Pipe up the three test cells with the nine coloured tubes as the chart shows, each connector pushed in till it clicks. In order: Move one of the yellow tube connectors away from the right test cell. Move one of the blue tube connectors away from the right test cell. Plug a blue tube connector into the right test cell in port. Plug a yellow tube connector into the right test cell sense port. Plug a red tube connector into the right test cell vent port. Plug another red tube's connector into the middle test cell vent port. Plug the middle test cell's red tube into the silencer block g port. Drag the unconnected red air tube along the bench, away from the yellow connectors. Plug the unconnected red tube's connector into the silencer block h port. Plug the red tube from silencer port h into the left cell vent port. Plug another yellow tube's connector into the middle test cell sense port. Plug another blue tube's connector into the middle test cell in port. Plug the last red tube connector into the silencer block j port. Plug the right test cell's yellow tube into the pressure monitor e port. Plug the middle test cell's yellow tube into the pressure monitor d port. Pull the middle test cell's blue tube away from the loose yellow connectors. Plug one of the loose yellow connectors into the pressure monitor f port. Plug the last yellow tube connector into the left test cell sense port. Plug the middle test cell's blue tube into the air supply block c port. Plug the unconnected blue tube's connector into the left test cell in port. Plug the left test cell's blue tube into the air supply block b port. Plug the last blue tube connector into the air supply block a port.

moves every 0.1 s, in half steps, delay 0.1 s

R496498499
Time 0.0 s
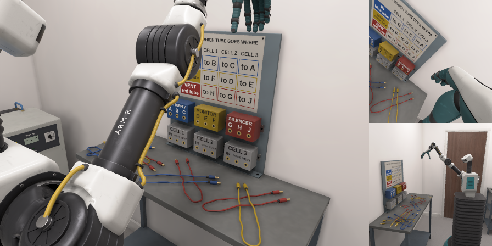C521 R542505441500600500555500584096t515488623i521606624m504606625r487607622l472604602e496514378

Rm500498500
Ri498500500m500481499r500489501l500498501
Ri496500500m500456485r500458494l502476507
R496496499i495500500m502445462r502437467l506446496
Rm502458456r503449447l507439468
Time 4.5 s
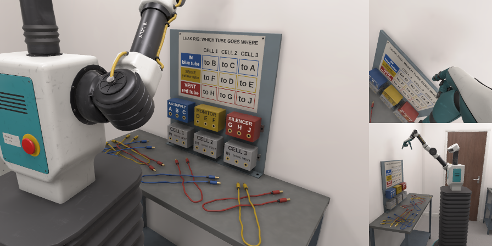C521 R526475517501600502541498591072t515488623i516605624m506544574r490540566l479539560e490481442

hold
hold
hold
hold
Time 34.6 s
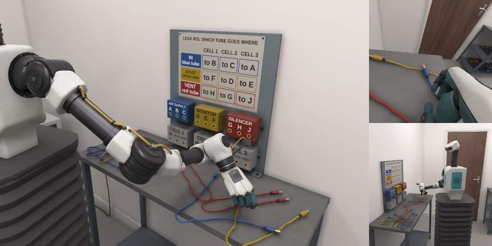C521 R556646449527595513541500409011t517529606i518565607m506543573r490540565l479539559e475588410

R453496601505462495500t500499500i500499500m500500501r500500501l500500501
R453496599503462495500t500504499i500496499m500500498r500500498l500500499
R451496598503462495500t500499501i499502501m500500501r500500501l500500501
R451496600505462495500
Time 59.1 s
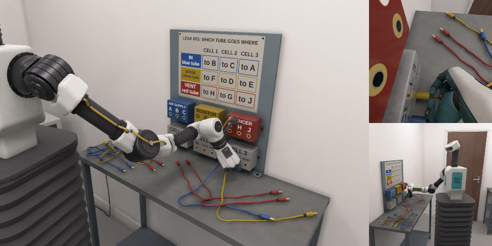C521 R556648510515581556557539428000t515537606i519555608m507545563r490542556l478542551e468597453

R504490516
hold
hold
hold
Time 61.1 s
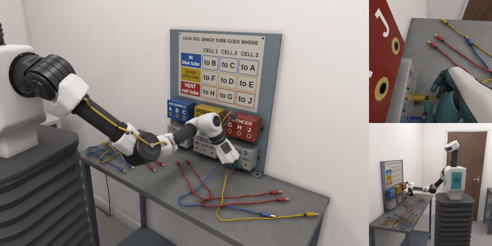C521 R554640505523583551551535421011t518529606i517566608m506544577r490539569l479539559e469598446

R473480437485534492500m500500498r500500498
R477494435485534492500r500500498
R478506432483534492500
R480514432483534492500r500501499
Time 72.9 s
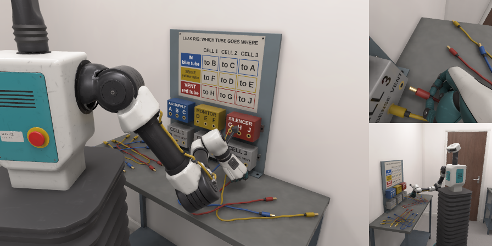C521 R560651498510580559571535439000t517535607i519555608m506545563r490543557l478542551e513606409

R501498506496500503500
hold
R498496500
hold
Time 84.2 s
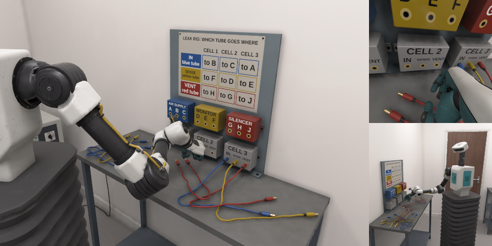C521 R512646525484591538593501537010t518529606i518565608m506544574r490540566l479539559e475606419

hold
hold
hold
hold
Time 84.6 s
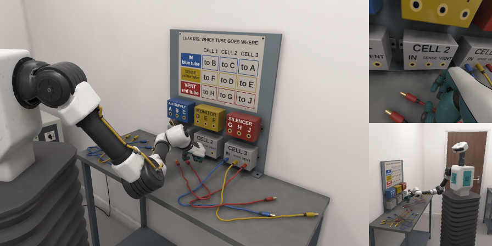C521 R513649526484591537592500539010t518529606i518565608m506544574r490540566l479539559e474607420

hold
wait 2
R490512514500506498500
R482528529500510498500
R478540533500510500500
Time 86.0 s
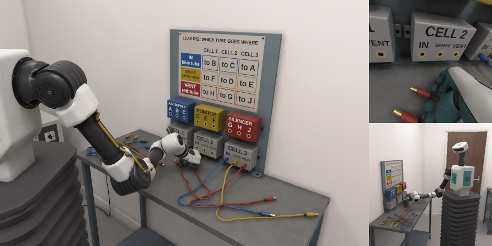C521 R510660532487592538594500534010t518529606i518565607m506544574r490540566l479539559e463612429

hold
Rt500504501i501496501
hold
Rt500504500i501495500
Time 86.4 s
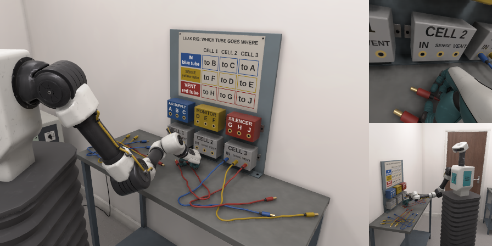C521 R509660532487591538594500534006t518532607i518562608m506544574r490540566l479539559e463612429

Ri500495500
Rt499502500i500495500
Rt499498500i500495500
Rt499496500i500495500
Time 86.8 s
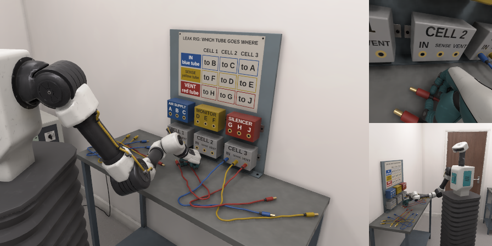C521 R510660532487591538594500534002t518534606i519558608m506544574r490540566l479539559e463612429

Rt500498500i500499500
Rt500503499i500498498l500500499
Rt501508497i501495496m500500497r500500497l500500498
Rt501510496i502492495l501500497
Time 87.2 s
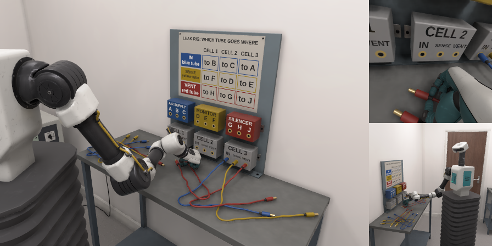C521 R510660532487592538594500533001t518533606i519556607m506543574r490540566l479539559e463612429

Rm500500497r500500497
Rt500507497i501493497m500500497r500500497l501501497
Rt500508497m500500497r500500497
Rt500509496i501492496m500500497r500500497l500500498
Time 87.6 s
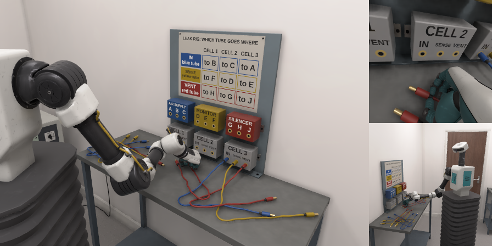C521 R509661532487592538594500533000t518535605i519554607m506544569r490540562l479540555e463612429

Rm500500497r500500497l500500498
Rm500500497l500500498
R500494500500502500500
R500474498500506500500i501491496m500500497r500501498l500501498
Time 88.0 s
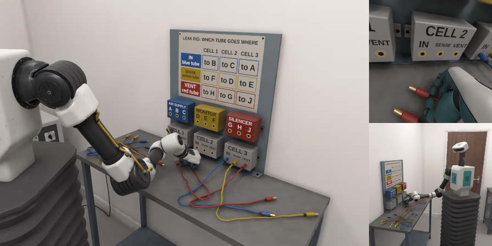C521 R510661531487592538594500533000t518535606i520554607m506544565r490540559l479540553e463612429

R502452498504512497500t501508497i501493497m500501498
R505454493506522497500t500505498i500495498m500501498
R508468487508532499500t500504498r500501499l500501499
R510480483510536499500r499502500l500501500
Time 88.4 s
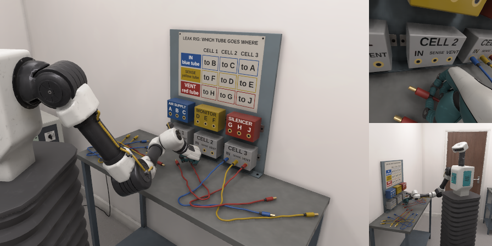C521 R511654531492591542598498522000t518535606i519554608m506545563r490541557l479541551e464612428

R512484482512536498500t500505498
R514486482510538497500m500500501
R514486482510538497500
R513486480510538499500
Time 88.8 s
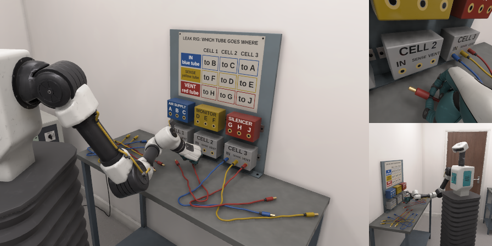C521 R514651527505587548600497495000t517535606i519554608m506545563r490542557l478542551e461613428

R515488480510538499500
R515490480510538497500
R515494480512536496500
R517496479512538498500
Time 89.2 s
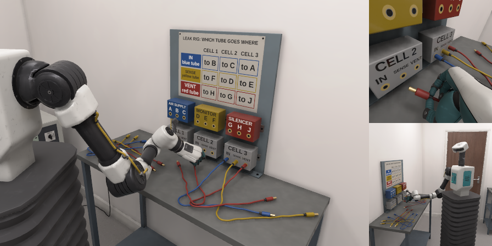C521 R519649523522583552594497466000t517535606i519554608m506545564r490542557l478542551e459613430

R518500481510538499500
R518506485510536499500
R517510492508534499500
R519514503506526497500
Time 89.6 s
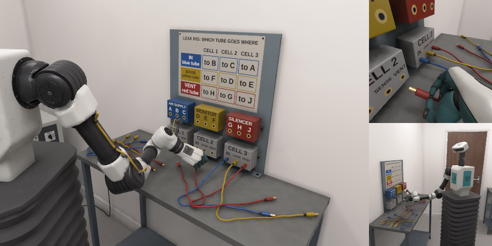C521 R523650520534579551584499445000t517535606i519554608m506545564r490542557l478542551e458613435

R518514516504516497500
R512510514
hold
hold
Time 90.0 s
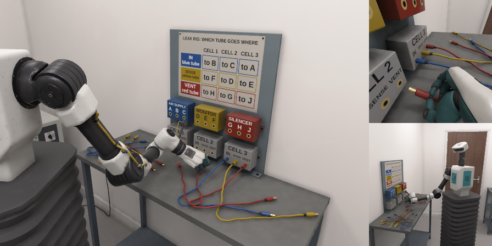C521 R527653522540578549578500437000t517535606i519554608m506545564r490542557l478542551e457611441

hold
hold
R506498503504504501500
R513500508506508501500
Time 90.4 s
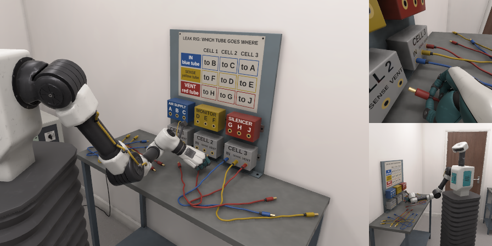C521 R527653522540578549578500437000t517535606i519554608m506545564r490542557l478542551e457611441

R516500512508510499500
R512500511506508499500
R507498505
hold
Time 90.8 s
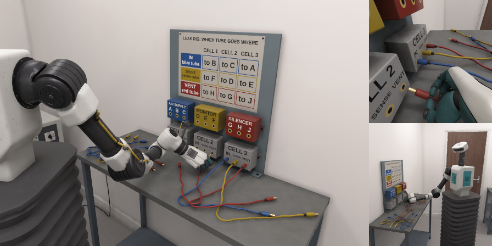C521 R530654524542575550574503433000t517535606i519554608m506545564r490542557l478542551e457609445

hold
hold
R501494504
R503494510
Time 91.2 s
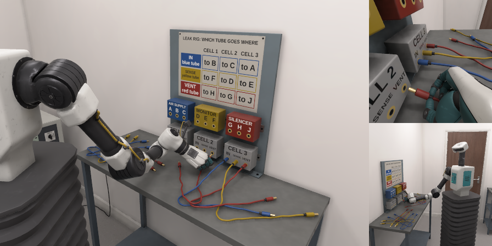C521 R530654525542575550574503433000t517535606i519554608m506545564r490542557l478542551e458609446

R506492511
R505494509500502500500
R501490504495502505500
R498484500486500512500
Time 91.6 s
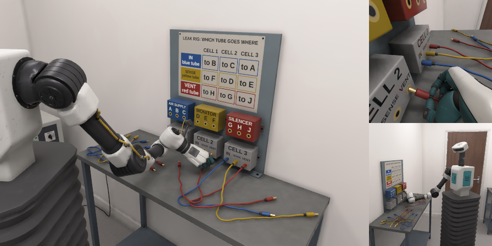C521 R531653527542577549573503432000t517535606i519554608m506545564r490542557l478542551e458608449

R498478498478500517500
R498476498474500520500r500501499
R498478500482500513500t501506497i501494497
R500482502493500505500t502507497m500500499
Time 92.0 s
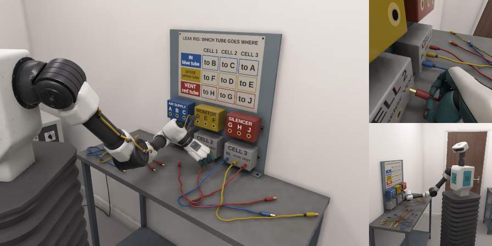C521 R531650526532587537573501432000t516535606i519554608m506545564r490543557l478542551e460604454

R500486502500500500500t502508496i502492496
R500484502t502509495
Rt502510495i502491495
Ri501490494
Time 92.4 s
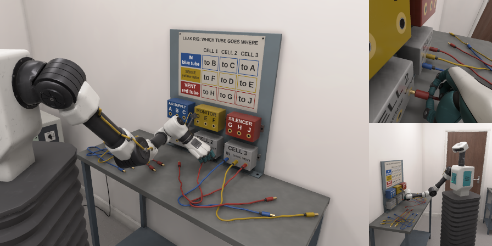C521 R531648526532588536573501432000t517535606i521555608m506545563r490543556l478542551e460604454

hold
hold
R499492506
Ri495493496
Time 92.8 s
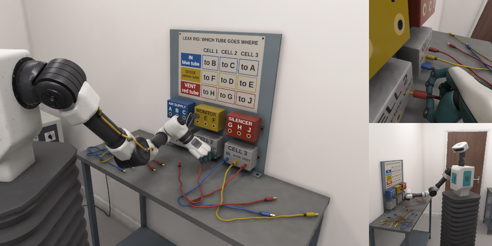C521 R531649525532588536573501431000t517536606i525553607m506545562r490543556l478542551e460604454

R497490508
R497490510
R502490512t502509496i500492495
R504488514
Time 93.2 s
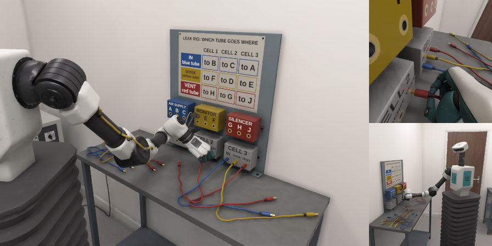C521 R531648526532588536573501432000t516539604i520552607m506545562r490543556l478542551e460603455

R506488515
R507486519
R508484525
R508484529504498497500
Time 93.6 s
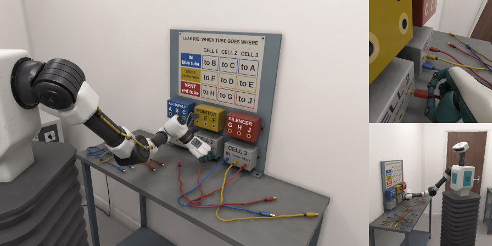C521 R531649526532588535573501431000t516540605i522551606m506545562r490543556l478542551e460603456

R508484529
hold
R510484527
hold
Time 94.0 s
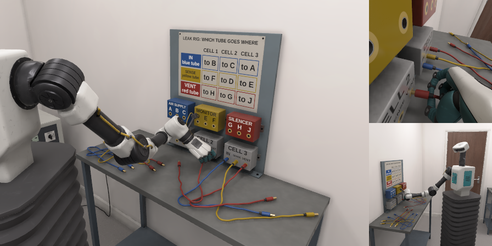C521 R532649526532588536572501431000t516540604i522550605m506545561r490543556l478542551e460602457

R508482527
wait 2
R504478528
R500476526
R500474526
R500476528
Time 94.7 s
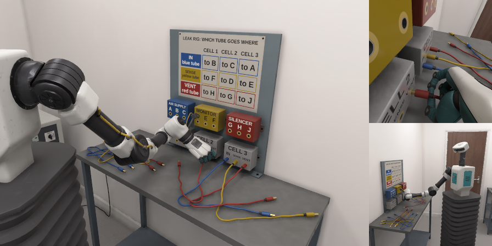C521 R531649526532588536572501431000t516540605i522551606m506545561r490543556l478542551e460603456

hold
R502478528
R504478528
hold
hold
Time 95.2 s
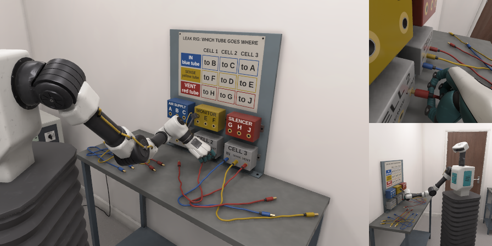C521 R531649526532588536572501431000t516541605i522551606m506545562r490543556l478542551e459603457

R502486514t502505497i498494498m500500502
R500494502t502499501i498500500m500499506r500498503l501498502
R500498500t501492502i496510501m500500508r500498507l501498506
Rt502490501i498513501m500499507r500498508l501498507
Rt501490500i498512500m500500508r500499506
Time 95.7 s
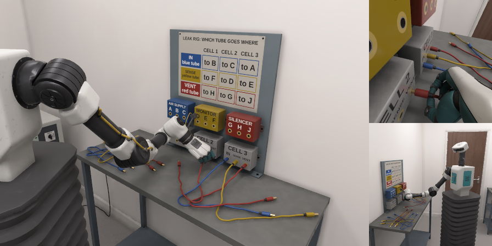C521 R531649527532587537573502432000t517536607i519557607m506544567r490541561l479540555e460604455

Rt500495500m500500503r500499504l500499502
R497496496i500501501m500500505r500500503l500500502
Rm500500504r500500501l500500501
Rt500501500m500500504
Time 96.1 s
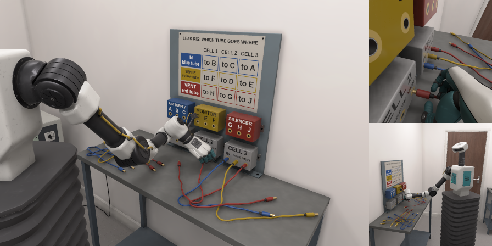C521 R531649527533587537573501432010t518529607i518565608m506543573r490540567l479539559e460604455

Ri500499500m500501503
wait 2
R496492499
R496486499500498500500
R496488499
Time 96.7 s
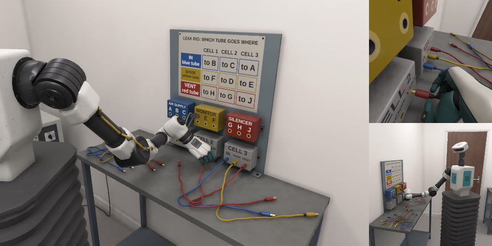C521 R531648527532587537573501432009t518530607i518564608m506544576r490540566l479539560e460604454

R498492498500500500500m500501500
Rm500500498
hold
hold
Rt500505500i500495500
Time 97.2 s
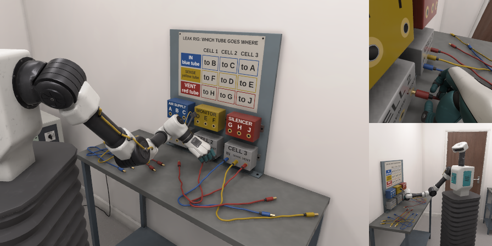C521 R531648527532587537574501432009t518530607i518564608m506544575r490540566l479539560e460604454

hold
Ri501494500
Ri501494500
Ri501494500
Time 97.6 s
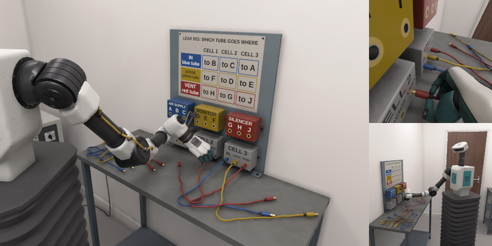C521 R531648527532587537574501432001t518535607i518559609m506544574r490540566l479539560e460604454

Rt500498499i500498498
Rt501503497i501495496m500500498r500500497l500500498
Rt501507495i502493494m500500497
Rt501508495m500500497r500500497l501500497
